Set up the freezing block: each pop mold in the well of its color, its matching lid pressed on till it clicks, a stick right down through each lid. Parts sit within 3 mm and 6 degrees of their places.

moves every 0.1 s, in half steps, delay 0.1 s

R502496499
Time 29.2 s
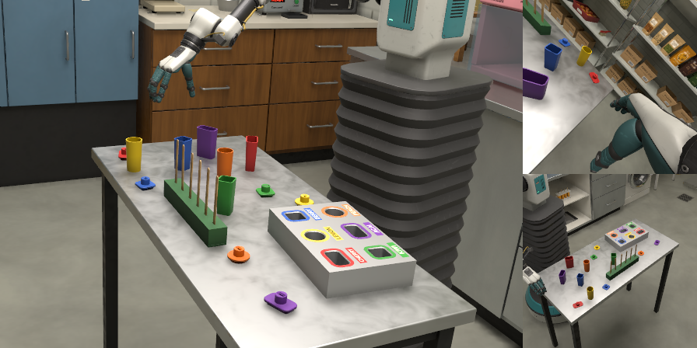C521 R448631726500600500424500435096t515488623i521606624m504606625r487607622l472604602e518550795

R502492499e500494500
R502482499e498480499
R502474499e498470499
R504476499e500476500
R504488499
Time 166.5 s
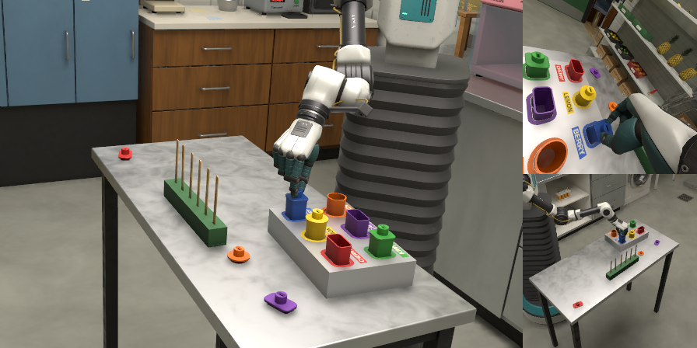C521 R528631572497600496453495412008t516531624i516562625m507545563r490543556l478542551e565599670

R504488501
hold
R502494501
hold
hold
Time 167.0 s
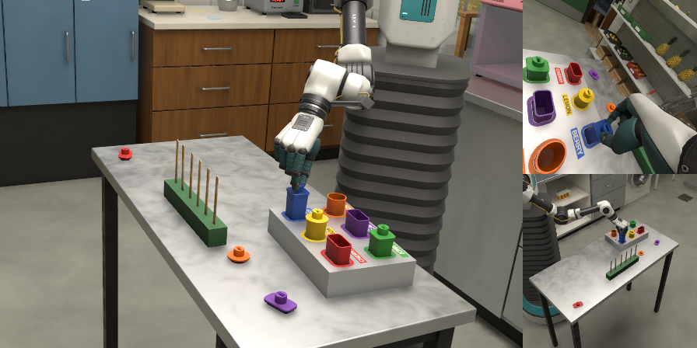C521 R528629572497600496453495412008t516531624i516562625m507545563r490543556l478542551e565599670

hold
R501506502
R502518501502500501500
R502522501
R502516501502500499500
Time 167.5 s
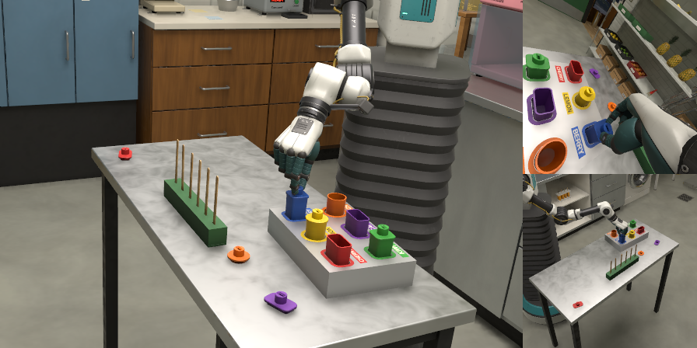C521 R528633572497600497453496412008t516531624i516562625m507545563r490543556l478542551e565599670

R501508502
Rt501508498i501492498
Rt500503499i500497499
Rt500499500i500501500
Rt500497500i500503500
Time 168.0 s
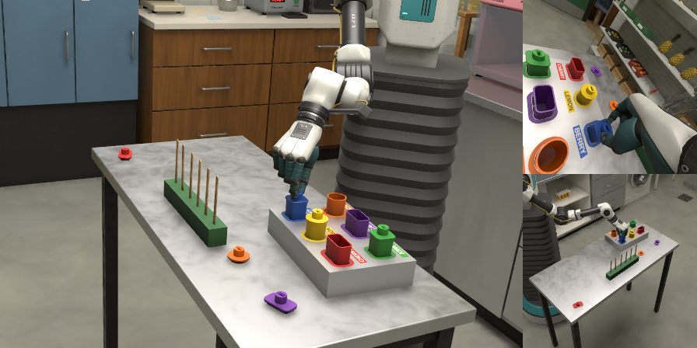C521 R528634572497600498453497412009t516530624i515563625m507545563r490543556l478542551e565599670

Rt500495500i500504500
Rt500496500
hold
Rt500498500
R504496501
hold
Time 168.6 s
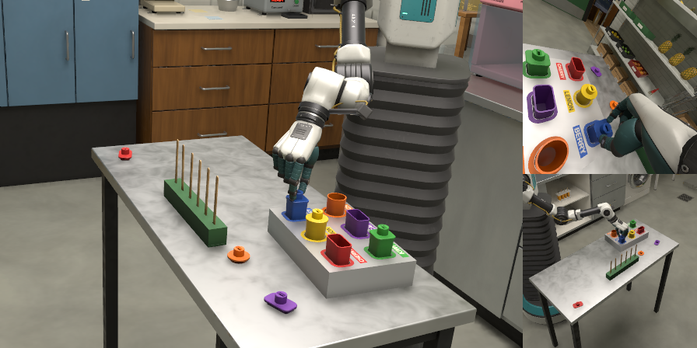C521 R528634572497600498453497412015t516526624i515567625m507545563r490543556l478542551e565599670

R504494501
R502492501m500499504r500499502l501499502
R502492501i500501500m500499506r500500504l500499503
Rt500501500m500500506r500499504
Rm500500503r500497504l501499505
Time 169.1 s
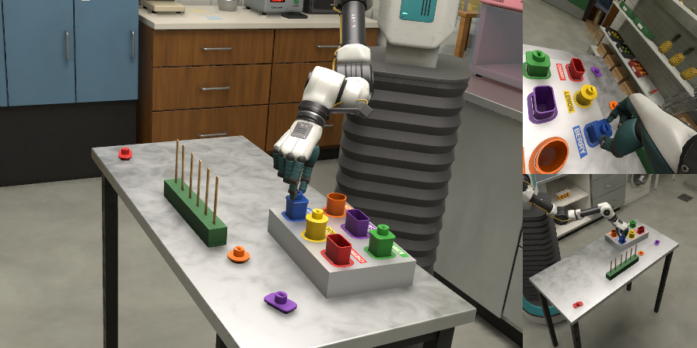C521 R528633572497600498453497412016t515525624i515568625m507544568r490543559l478541554e565599670

Rm500500502r500497504
Rm500500502r500498503l501499504
Rr500500502
R503484503t499495500i499505500m499500502r500500502
R503466503m499500502
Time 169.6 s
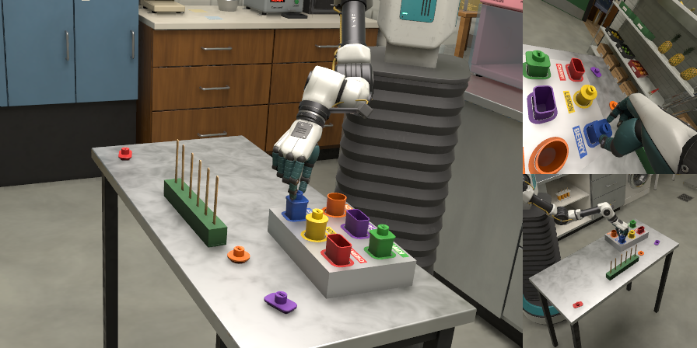C521 R528633572497600498453497412016t516526624i515568625m507544571r490539564l479539559e565599670

R487450515500508500500i500503500r500501501
R462448539500520500500m500500502r500501501
R439460562499528502500
R427480575500530500500m500499501
R419494581500530500500
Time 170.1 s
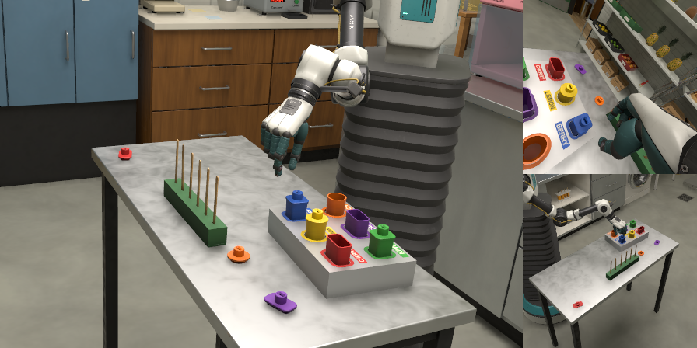C521 R519624581497600498441496419022t515521624i515573626m506544574r490540566l479539559e563600671

R417500581500530500500
R420502579500532500500
R419500581502532501500
R421500582501530502500
R419500581499530502500
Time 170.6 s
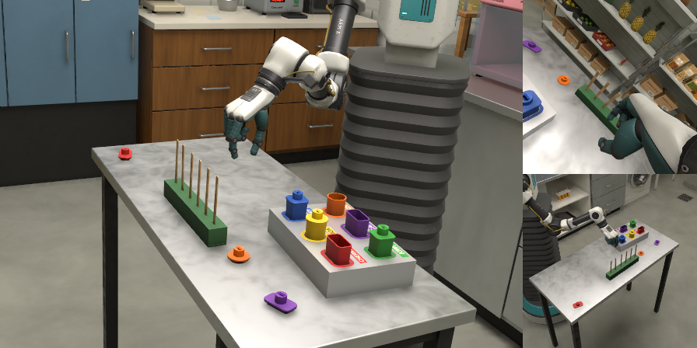C521 R497624602497600498421496438022t515521624i515573626m506543574r490540566l479539559e550608683

R420500579500532500500
R417500581500532500500
R420500579500530500500
R419500581500530500500
R419500581500532500500
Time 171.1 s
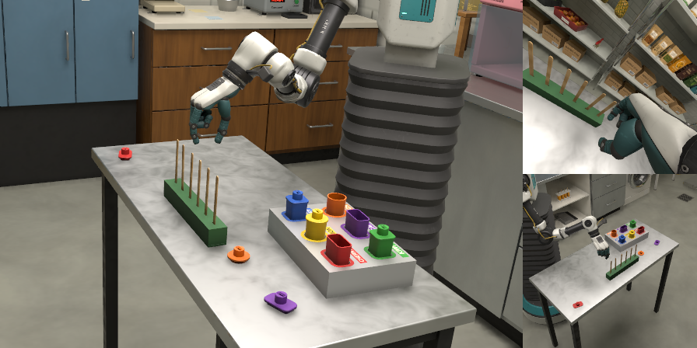C521 R474625624496600499407496465022t515521624i515573626m506543574r490540566l479539559e529609702

R419500581499532502500
R422500580501532502500
R420500579502532501500
R420500579500530500500
R420500579499530502500
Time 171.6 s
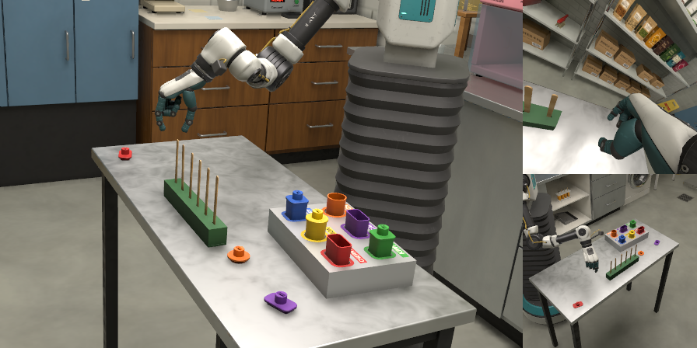C521 R453626645496600500400496492022t515521624i515573626m506543574r490540566l479539559e511601719

R420504579499530502500
R420510579500532500500
R420518578500532500500
R423528574500532500500
R431546568499530502500
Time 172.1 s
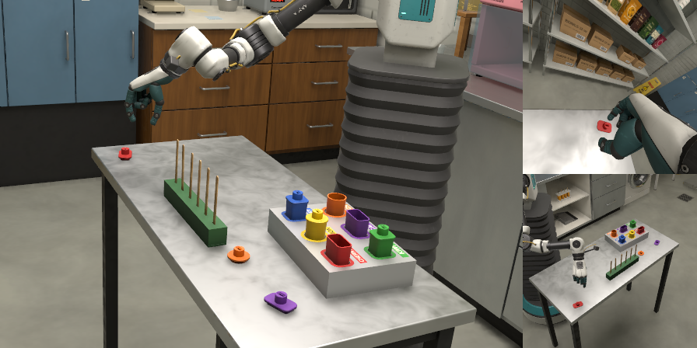C521 R432631665496600501402496520022t515521624i515573626m506543574r490540566l479539559e500590730

R442564561499530502500
R459570543501526502500
R480558521502520501500
R496540505
R502518499499504502500
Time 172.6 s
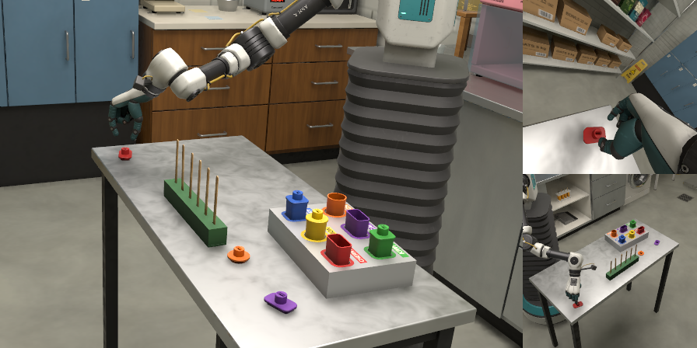C521 R422645675496600502408496539022t515521624i515573626m506543574r490540566l479539559e502593726

hold
hold
R504498501
hold
hold
hold
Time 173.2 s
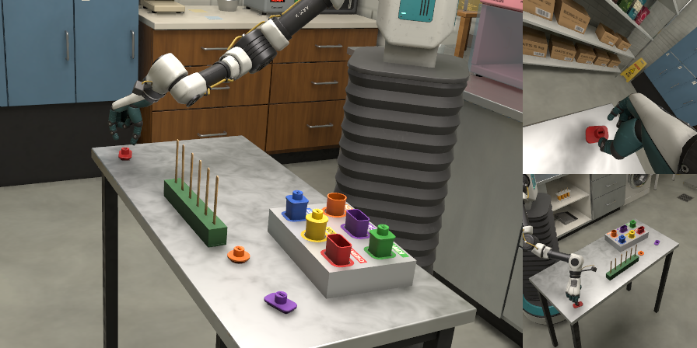C521 R422647675495600502408495539022t515521624i515573626m506543574r490540566l479539559e503594724

hold
hold
hold
R502496499
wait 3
R504512501t500501500
R505526504501500498500t501500500
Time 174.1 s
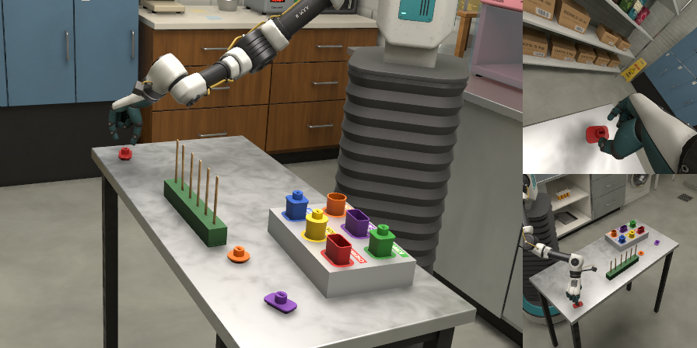C521 R422647674495600502408495539022t515521624i515573626m506543574r490540566l479539559e504595724

R506532502t500505499i500495499m500500499r500500499
R504524501t500503500i500497500m500501500r500500501
R502514501t500503500i500496500m500501500r500500499
Rt500500501i499500500m500500501r500500501
R502496501t500503500i500496499m500499500r500500499
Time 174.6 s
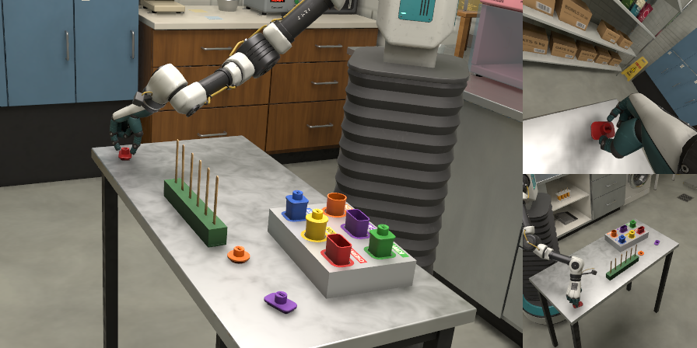C521 R422654675496600502408496539017t515525624i516569625m506544574r490540566l479539559e506597721

Rt500504500i500495500r500500501
Rt500505500i500496500
Rt500504500i500497500m500501501
Rt500504500i500496500
Rt500504500
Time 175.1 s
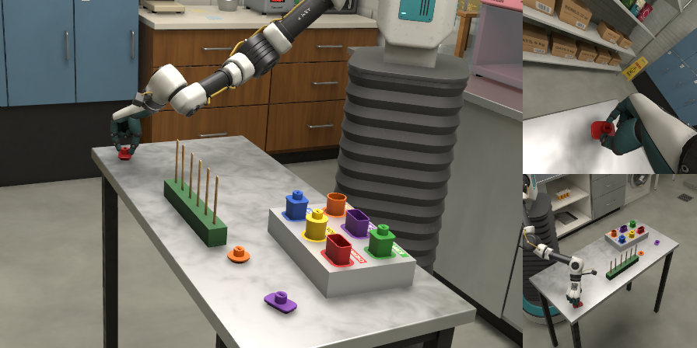C521 R422654675496600502408496539009t515530624i515564625m506544574r490540567l479539559e506597721

Rt500502500i500501500
Rt500504499i500497499m500500499r500500499
Rt500508497i501492497m500500497r500500497l500500498
Rt501510497i502488497
Rm500500497r500500497l501500497
Rt501510497m500500497r500500497
Ri501490497m500500497r500500497l501501498
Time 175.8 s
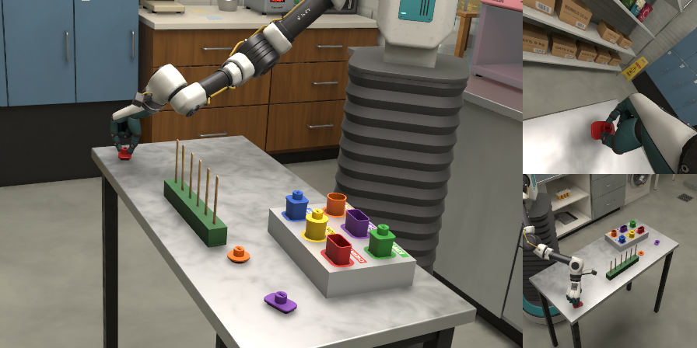C521 R422654675496600502408496539006t515532624i516562625m506544572r490540563l479539557e506597721

Rm500500497r500500497l500501498
hold
R502488501m500500497r500501497l500500498
R502470501
R502444501m500500497r500501498l500501498
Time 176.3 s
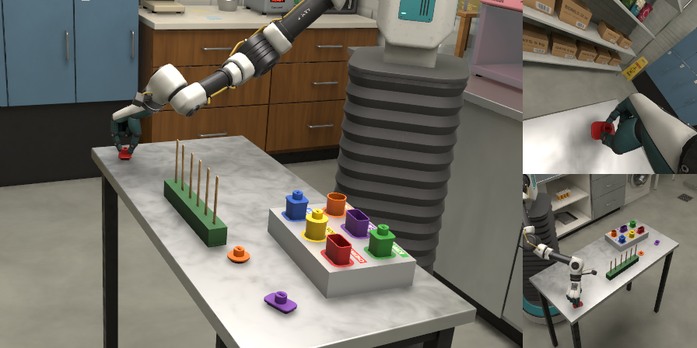C521 R422653675496600502408496539006t515532624i516562625m506544567r490541559l479540553e505596722

R504420501
R502402501m500500497r500501498
R502394501
R502394501
R502396499m500501500r499501499l500501499
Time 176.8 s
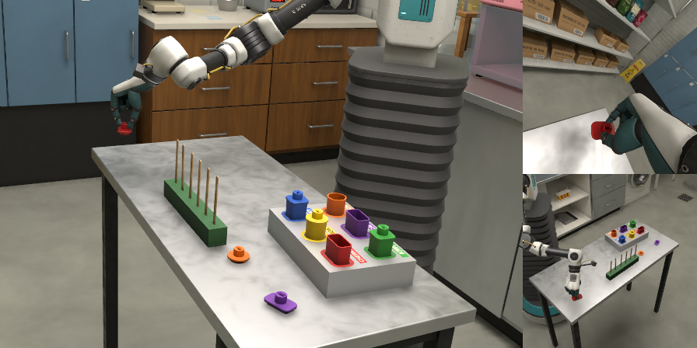C521 R422632675496600502408495539006t515532624i516562625m506544563r490542556l478541552e496586730

R502408501
R504432501
R504456501
hold
hold
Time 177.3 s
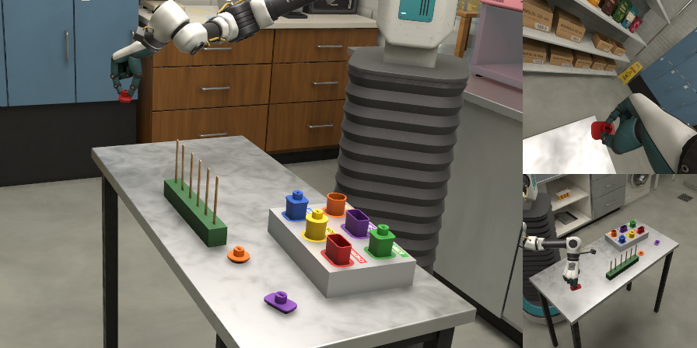C521 R423615675496600502408496539007t515532624i516562625m507545563r490542556l478542551e491576734

hold
hold
hold
B504503502
B511508505
B520514508
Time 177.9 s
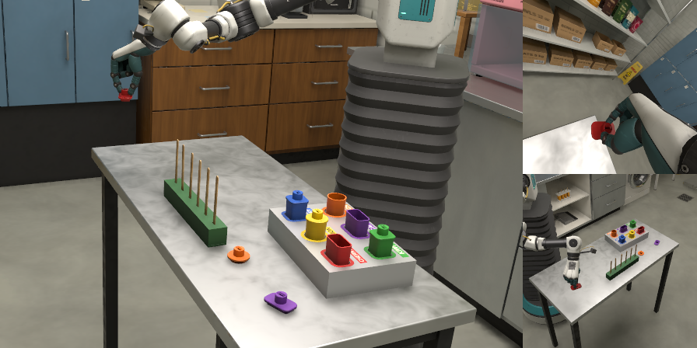C521 R423615673496600501408496539007t515532624i516562625m507545563r490542556l478542551e492576731

R505494489 B527519511
B534525514
B540529516
B544532518
B546534520
